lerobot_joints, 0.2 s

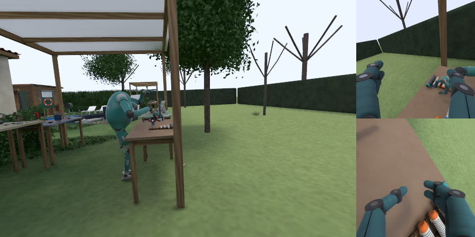R joints 19 53 -14 115 46 -61 67, 500 -283 860, 62 26 -74, 71 -58 40, 33, tips 0 -26 146, 12 25 147, -12 25 147. L joints 60 54 -19 131 -118 46 -77, 448 19 1263, 54 -84 -7, -82 -51 -25, 126, tips 0 75 145, 12 -74 147, -12 -74 147. Torso joints 482. Base. Camera 113 -2589 1172, 26 96 -13, 96 -27 -4
{"right_j1.pos": 18.5, "right_j2.pos": 53.0, "right_j3.pos": -14.2, "right_j4.pos": 115.1, "right_j5.pos": 46.2, "right_j6.pos": -61.1, "right_j7.pos": 67.4, "right_grip.pos": 26, "right_thumb_x.pos": 0.0, "right_thumb_y.pos": -25.7, "right_thumb_z.pos": 145.6, "right_index_x.pos": 11.5, "right_index_y.pos": 24.6, "right_index_z.pos": 146.5, "right_middle_x.pos": -11.5, "right_middle_y.pos": 25.0, "right_middle_z.pos": 146.9, "left_j1.pos": 60.4, "left_j2.pos": 54.3, "left_j3.pos": -19.4, "left_j4.pos": 130.9, "left_j5.pos": -117.7, "left_j6.pos": 45.7, "left_j7.pos": -76.5, "left_grip.pos": 100, "left_thumb_x.pos": 0.0, "left_thumb_y.pos": 75.2, "left_thumb_z.pos": 145.4, "left_index_x.pos": 11.5, "left_index_y.pos": -74.1, "left_index_z.pos": 146.5, "left_middle_x.pos": -11.5, "left_middle_y.pos": -74.1, "left_middle_z.pos": 146.5, "t1.pos": 481.5, "forward.pos": 0.0, "left.pos": 0.0, "turn_left.pos": 0.0}

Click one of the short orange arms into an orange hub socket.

{"right_j1.pos": 13.2, "right_j2.pos": 60.1, "right_j3.pos": -13.7, "right_j4.pos": 118.5, "right_j5.pos": 41.2, "right_j6.pos": -60.4, "right_j7.pos": 61.7, "right_grip.pos": 26, "right_thumb_x.pos": 0.0, "right_thumb_y.pos": -25.3, "right_thumb_z.pos": 145.2, "right_index_x.pos": 11.5, "right_index_y.pos": 24.3, "right_index_z.pos": 146.5, "right_middle_x.pos": -11.5, "right_middle_y.pos": 24.2, "right_middle_z.pos": 146.8, "left_j1.pos": 60.4, "left_j2.pos": 54.3, "left_j3.pos": -19.4, "left_j4.pos": 131.0, "left_j5.pos": -117.8, "left_j6.pos": 45.7, "left_j7.pos": -76.4, "left_grip.pos": 100, "left_thumb_x.pos": 0.0, "left_thumb_y.pos": 75.2, "left_thumb_z.pos": 145.4, "left_index_x.pos": 11.5, "left_index_y.pos": -74.1, "left_index_z.pos": 146.5, "left_middle_x.pos": -11.5, "left_middle_y.pos": -74.1, "left_middle_z.pos": 146.5, "t1.pos": 481.5, "forward.pos": 0.2, "left.pos": 0.1, "turn_left.pos": 0.0}
